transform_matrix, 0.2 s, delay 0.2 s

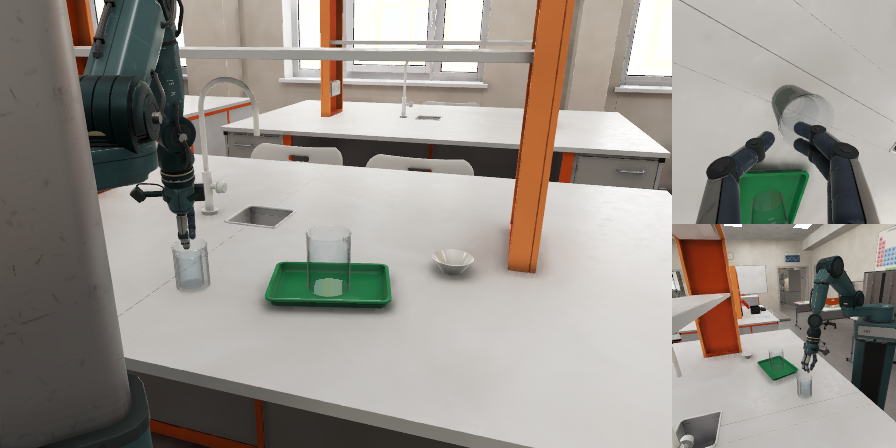R 395 -257 124, 20 -6 -98, 94 -27 20, 18, tips 0 -17 122, 10 16 123, -10 16 123. Camera -597 -92 503, 84 -42 -34, -45 -89 0
matrix: 0.276 0.941 0.195 0.395 0.961 -0.270 -0.058 -0.257 -0.002 0.204 -0.979 0.124; gripper: 0.018; thumb: 0.000 -0.017 0.122; index: 0.010 0.016 0.123; middle: -0.010 0.016 0.123

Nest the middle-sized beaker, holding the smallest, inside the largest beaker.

matrix: 0.276 0.941 0.196 0.396 0.961 -0.270 -0.057 -0.254 -0.001 0.204 -0.979 0.099; gripper: 0.019; index: 0.010 0.016 0.124
